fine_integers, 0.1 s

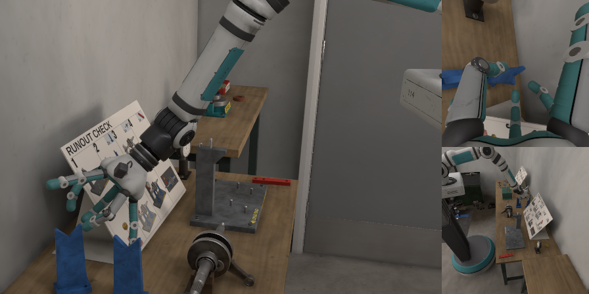R 812 -12 166, 70 30 -65, 39 -92 0, 52, tips 0 -34 147, 113 -37 129, 20 27 147, -20 27 147, -113 -37 129. Base. Camera 643 935 657, -9 -94 -34, -100 9 3
81182,-1185,16630,-26522,-5370,-12283,5160,0,-3376,14663,11268,-3690,12913,2001,2744,14661,-1994,2716,14663,-11275,-3657,12894,0,0,0

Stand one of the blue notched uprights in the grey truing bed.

81670,-1181,15550,-26544,-5281,-12418,4703,0,-2976,14663,11272,-3664,13009,1801,2444,14661,-1794,2416,14663,-11246,-3665,12930,1,0,0
